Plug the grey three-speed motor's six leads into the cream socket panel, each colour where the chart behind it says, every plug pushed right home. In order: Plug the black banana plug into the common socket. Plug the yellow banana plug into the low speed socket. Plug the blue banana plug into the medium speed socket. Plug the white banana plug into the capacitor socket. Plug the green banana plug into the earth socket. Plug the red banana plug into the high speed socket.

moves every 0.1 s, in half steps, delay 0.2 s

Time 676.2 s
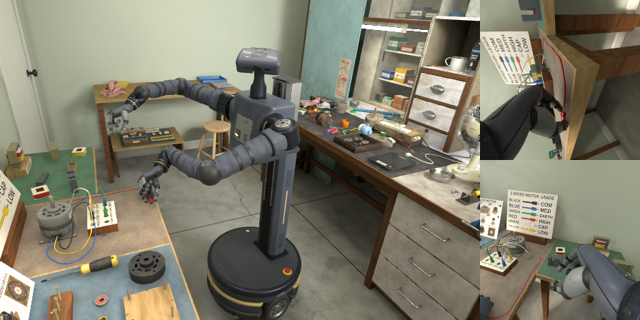C525 R371625573508582443409482462008t515530624i515563625m506543574r490540566l478539559e422599684 L417676521528559424594502535007t514469625i515437626m506457574r490460566l478461559e478636506

Lt501494500i502510499
Lt501497499i501508498
Lt501493497i502511496m500500498r500500498l501500499
Lt502489496i502513495m500500497r500500497l501500497
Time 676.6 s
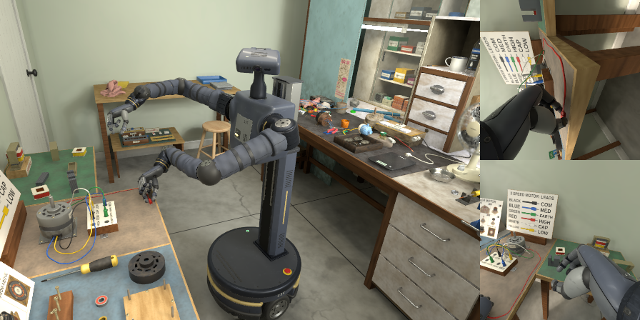C525 R371625573508582443409482462008t515530624i515563625m506543574r490540566l478539559e422599684 L417676521527559424594502535000t514464625i515440627m506457574r490460566l478461559e478635506

Li502509496m500500497
Lt502488497m500500497r500500497l501500497
Lm500500497r500500497l501499497
hold
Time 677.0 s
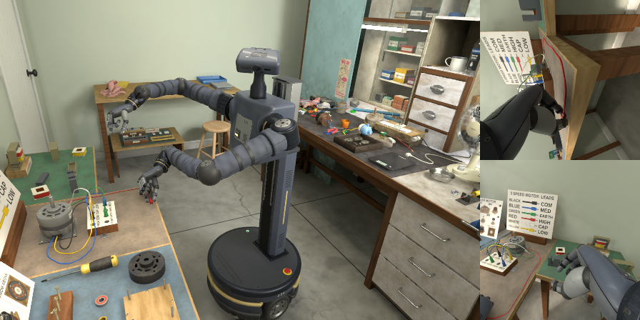C525 R371625573508582443409482462008t515530624i515563625m506543574r490540566l478539559e422599684 L417676521527559424594502535000t514465625i516444627m506457572r490460564l479461557e478635506

Li502512496m500500497r500500497l500500498
Lm500500497l500500498
Lm500500497r500499497
hold
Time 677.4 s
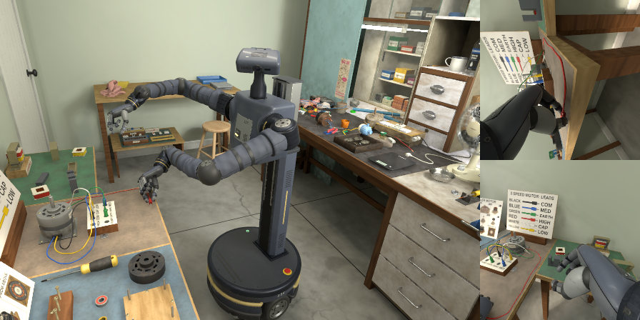C525 R371625573508582443409482462008t515530624i515563625m506543574r490540566l478539559e422599684 L417676521527559424594502535000t514463625i516441626m506457568r490460560l479460554e478635506

Lm500500497l500499499
hold
Lt502490497m500499498r499499499
L503502499t502488496i502514496l500499499
L503496499504500500500t503481492i504520492r500498499l500499500
L501486498507498503500t503478491i504524490l500499500
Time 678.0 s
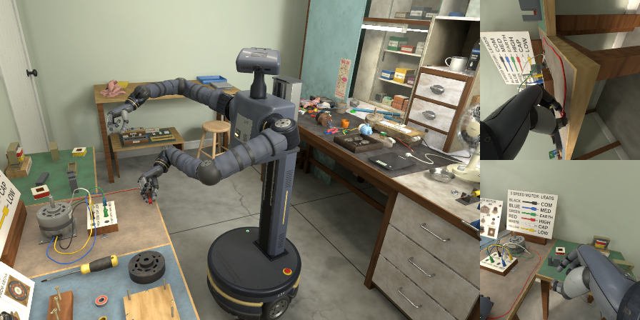C525 R371625573508582443409482462008t515530624i515563625m506543574r490540566l478539559e422599684 L417676521527559424594502535000t514463625i516441626m506456564r490459557l479459552e478635506

L498470495510496507500t503481493i503521492
L498458490515496511500t502488496i499514495m500499499r500499499l500500499
L493458477521496516500t504490497i499512496
L487464461525494518500
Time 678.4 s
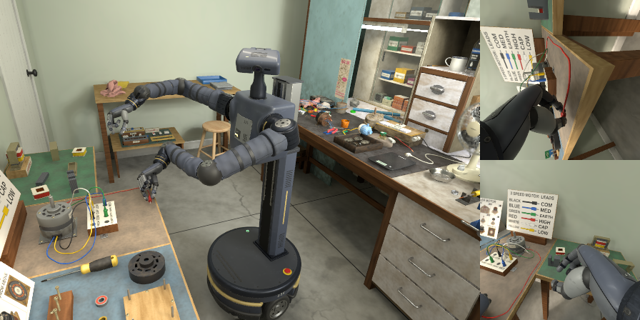C525 R371625573508582443409482462008t515530624i515563625m506543574r490540566l478539559e422599684 L417672520526564428593503537000t513462624i517442626m506455563r490457557l478458551e479635504

L483470449529494519500
L481474444530494520500
L482474442530494520500e535494452
L482474442530494520500e536494455
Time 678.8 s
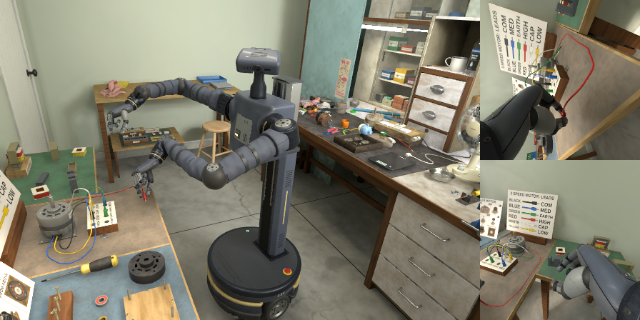C525 R371625573508582443409482462008t515530624i515563625m506543574r490540566l478539559e422599684 L413665512519581444590508542000t515463624i516442626m506455562r490457556l478458551e484633495

L480476443530494520500e535500461
L477480444530494520500e532504468
L472482444530492520500e529504474
L469484447532492521500
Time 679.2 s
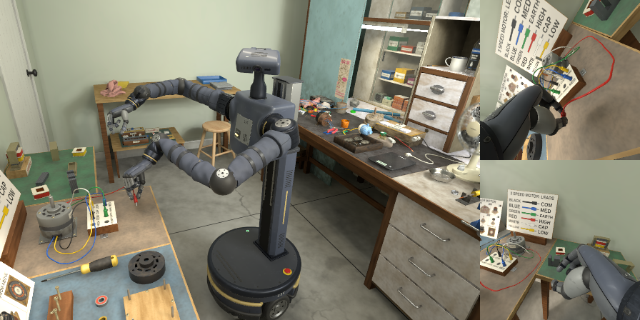C525 R371625573508582443409482462008t515530624i515563625m506543574r490540566l478539559e422599684 L408660500508593465587511548000t515463624i516442626m506455562r490457556l478458551e492632485

L468486449532494521500t503488496i502513495
L466488448530494520500t503485495i502515494
L466488448530494520500t503483494i502517493
L466488448530494522500t502485495i502515495
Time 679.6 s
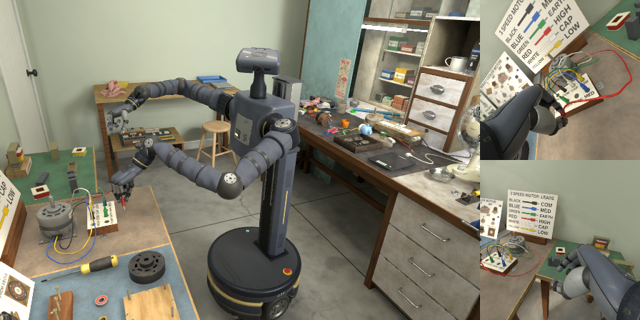C525 R371625573508582443409482462008t515530624i515563625m506543574r490540566l478539559e422599684 L401657489494599489582511556000t515464625i516442626m506455562r490457556l478458551e497633481

L466488448530494522500t503483494i503517494
L466490450530494520500t503481493i503519493
L467492450530492520500t503479492i504521492
L471496457530492520500t503477491i504523491
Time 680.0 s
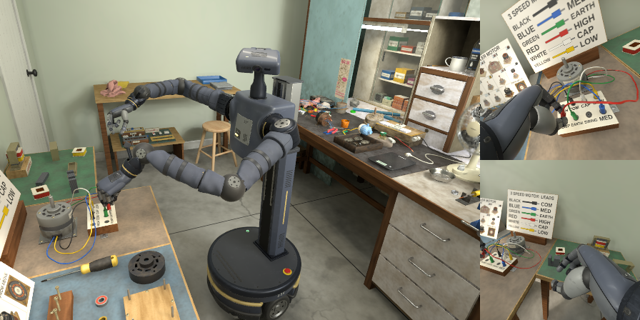C525 R371625573508582443409482462008t515530624i515563625m506543574r490540566l478539559e422599684 L393654478479597512578510562000t515463624i516442626m506455562r490457556l478458551e499635479

L480506467527494519500i503523490
L488516477523494517500t505478491i500523489
L493522486519496515500t504481493i500521491
L496524494517496512500t504488496i500515494
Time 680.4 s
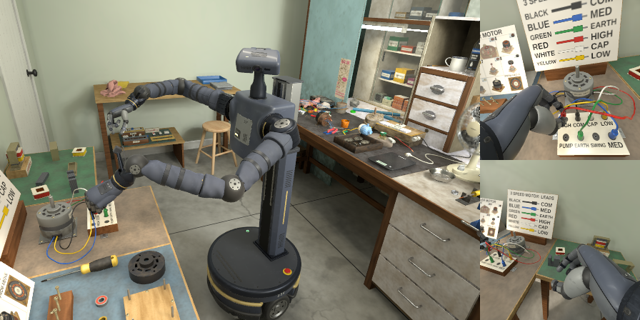C525 R371625573508582443409482462008t515530624i515563625m506543574r490540566l478539559e422599684 L386654470465588531573506568000t513462624i520443627m506455562r490457556l478458551e499636480

L493518497510498507500t503489497i502513496
L491508496
L491502496
L495500498500498500500
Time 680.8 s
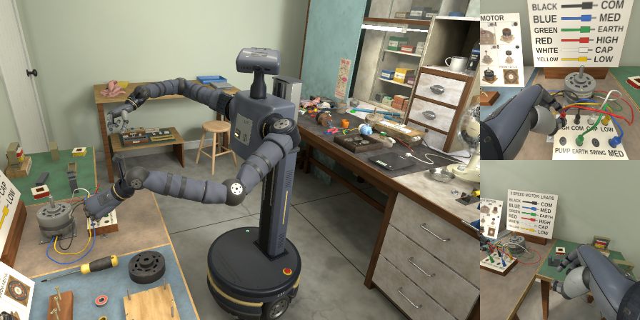C525 R371625573508582443409482462008t515530624i515563625m506543574r490540566l478539559e422599684 L384658469458582539572504570000t513464625i516443626m506455562r490457556l478458551e500640481

hold
hold
L500500500
hold
hold
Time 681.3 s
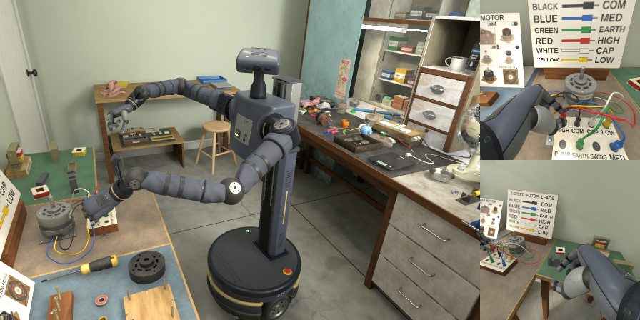C525 R371625573508582443409482462008t515530624i515563625m506543574r490540566l478539559e422599684 L383659468457582539571504570001t513464625i516443626m506455562r490457556l478458551e499639482

L498502499503500497500
L496504498507500494500
L496506498508500492500
L499510497508500492500
L498512499
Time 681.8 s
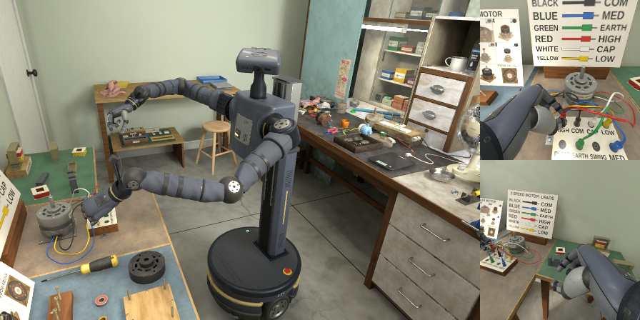C525 R371625573508582443409482462008t515530624i515563625m506543574r490540566l478539559e422599684 L383659468459582541571501570001t513464625i516443626m506455562r490457556l478458551e497638483

L500510500
L500508500
L501508498
Lt503485495i502515494
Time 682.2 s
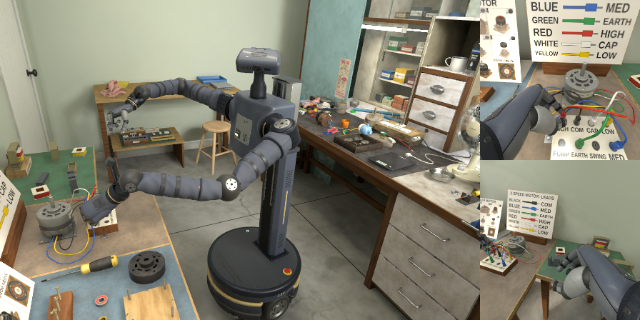C525 R371625573508582443409482462008t515530624i515563625m506543574r490540566l478539559e422599684 L383661468462581544571496570001t513464625i516443626m506455562r490457556l478458551e496637484

Lt503483494i503517493
Lt503481493i503519492
Lt504479492i504521491
Lt504473489i505526488
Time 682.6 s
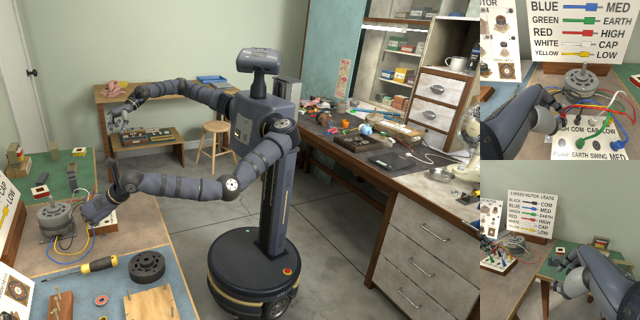C525 R371625573508582443409482462008t515530624i515563625m506543574r490540566l478539559e422599684 L383662468462581544571496570000t513464625i516443626m506455562r490457556l478458551e496637484

L500508500499500502500t506466484i507533483e507502494
L502512501496500505500t506465483i507534481
L502512501494500504500
L501514498496500505500t506465483
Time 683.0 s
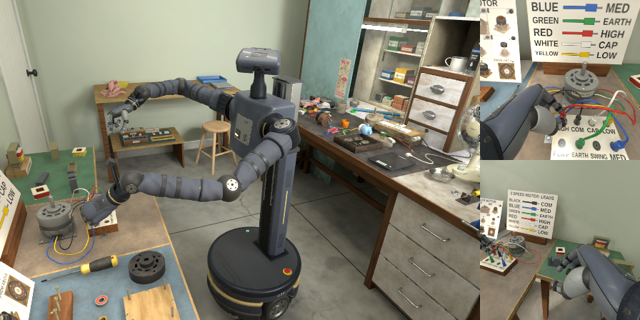C525 R371625573508582443409482462008t515530624i515563625m506543574r490540566l478539559e422599684 L383662468460581543571498570000t513464625i516444626m506455562r490457556l478458551e496637483

L501514498497500503500
L501514498497500503500
L500514500493500506500
L500518500492500508500
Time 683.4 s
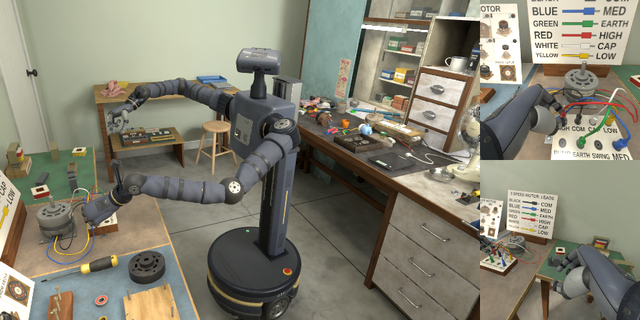C525 R372625573508582443409482462008t515530624i515563625m506543574r490540566l478539559e422599684 L383663468458581540571502570000t514464625i516444626m506455562r490457556l478458551e498640482

L500522500492500508500
L501526498490500507500
L501532498490500507500
L500534500493500506500
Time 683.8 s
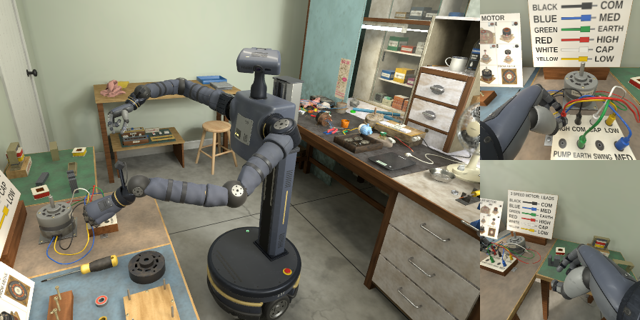C525 R372625573507582443409482462008t515530624i515563625m506543574r490540566l478539559e422599684 L383663468452580536571511569000t515464625i516444626m506455562r490457556l478458551e501643482

L500532500
hold
L497524501
hold
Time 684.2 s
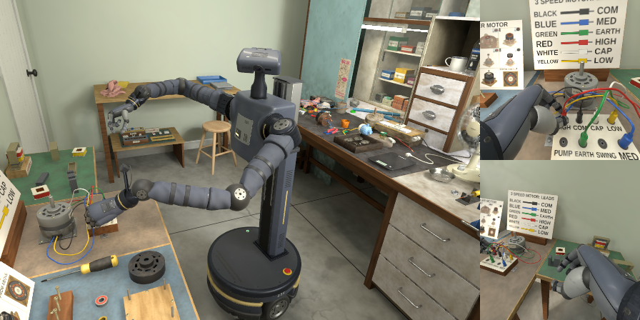C525 R372625573507582443409482462008t515530624i515563625m506543574r490540566l478539559e422599684 L383665468449579533570517569000t518463625i516444626m506455562r490457556l478458551e503646482

L497522501i507534481
L500514500501500498500t501475489i505526488m500501503r500501502l500501501
L500504500500500500500t498492497i501508496m500500505r500501504l501501503
L500502500t498505500i500495499m500501510r500503507l501502507
Lt497506500i499493499m500501505r500502508l501501505
Lt497507500i499493500m500500503
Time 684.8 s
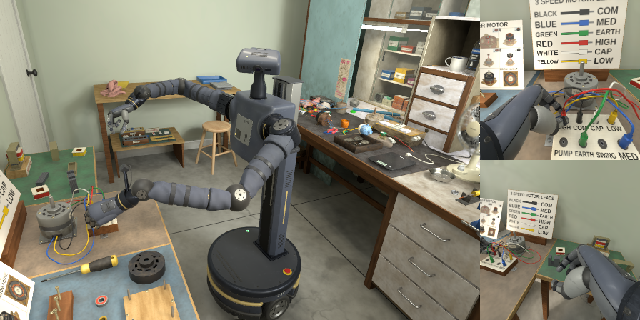C525 R371625573508582443409482462008t515530624i515563625m506543574r490540566l478539559e422599684 L383665468449579533570517569000t517464625i516443626m507455565r490458558l478459552e504646482

L501500498m500500502r500500502l500500502
L503494497t500501500i499497500r500500501
L507488494l500500502
L513478490i500500501m500500502
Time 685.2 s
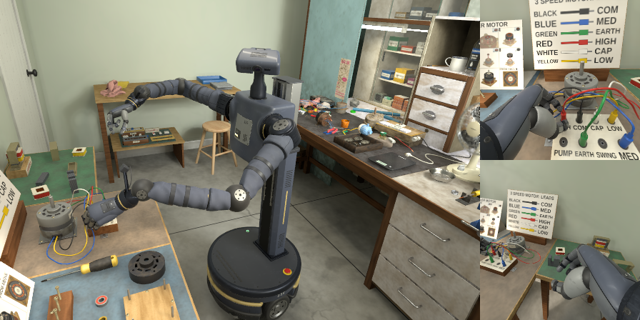C525 R371625573508582443409482462008t515530624i515563625m506543574r490540566l478539559e422599684 L383665468449579533570517569010t514471624i515436625m507456571r490460565l479460557e504646482

L519468487i500501500
L521456483i500502500
L521444478
L519432473
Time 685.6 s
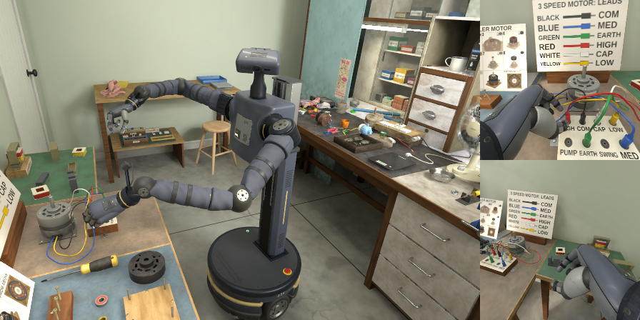C525 R371625573508582443409482462008t515530624i515563625m506543574r490540566l478539559e422599684 L386661466449579532570517569010t515470624i515435626m507456574r490460566l479460559e506645480

L515422472
L512418468e498452479
L510426472
L510446478
